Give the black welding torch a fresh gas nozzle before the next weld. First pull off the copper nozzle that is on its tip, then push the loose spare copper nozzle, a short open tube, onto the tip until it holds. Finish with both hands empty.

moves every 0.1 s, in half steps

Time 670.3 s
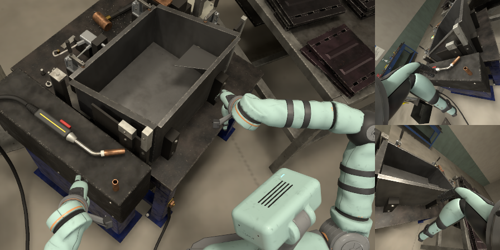C561 R561728381500600500483500599080t513490603i518589604m503590605e640680349 L469742315500600500516500401081t513510603i518411604m503410605e460730227

R503496497 L503496497
L501496498
L493496502503500500500
R503498500 L480498504504500498500e494520510
L465500507505502497500e491534513
L451504510508502497500e491542516
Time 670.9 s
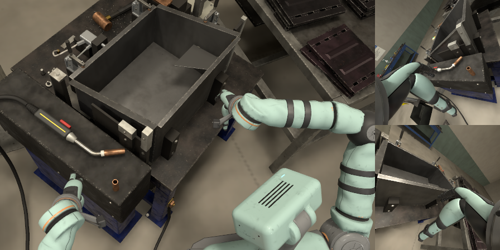C561 R561727381500600500483500599080t513490603i518589604m503590605e640680349 L464742317502600503516502401081t513510603i518411604m503410605e459734228

L442512515508504497500e488556526
Re499502502 L435522523510506495500e487562536
L431534530510508495500e487566545
L432546542510512495500e487572560
L440558554507516495500e488576577
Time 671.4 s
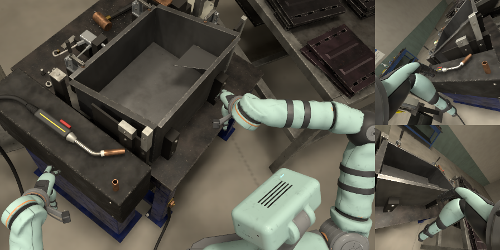C561 R561728381500600500483500599080t513490603i518589604m503590605e640680349 L446751325509599510509510401081t513510603i518411604m503410605e456751239

L452570567504520495500e491568590
L469574582501524498500e494558598
L485572593502530501500e498550609
L503568600499534504500e502540616
L517558605499536507500e507526617
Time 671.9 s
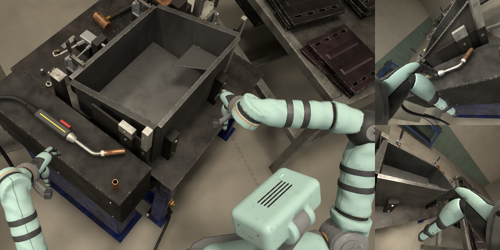C561 R561728381500600500483500599080t513490603i518589604m503590605e640680349 L438772349514599507483510402081t513510603i518411604m503410605e455765266

L528546602499536510500e512512611
L535532594498534511500e514500603
L537522583498532514500
L533512569498528514500
L529504555499524513500
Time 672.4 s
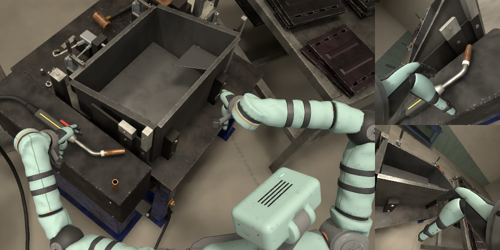C561 R561728381500600500483500599080t513490603i518589604m503590605e640680349 L446781373505600500452503412081t513510603i518411604m503410605e459765293

L523498541499518510500
L516496524499512507500
L508496509
L504496501
hold
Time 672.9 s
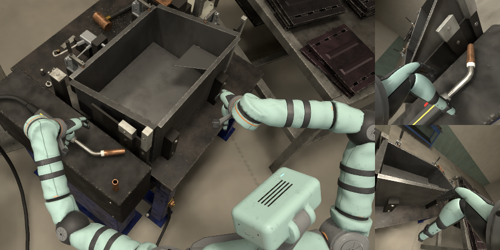C561 R561727381500600500483500599080t513490603i518589604m503590605e640680349 L449782380500600499444500417081t513510603i518411604m503410605e461763300

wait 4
L504492495
hold
hold
hold
L501500498t500497501i500503501m500504500
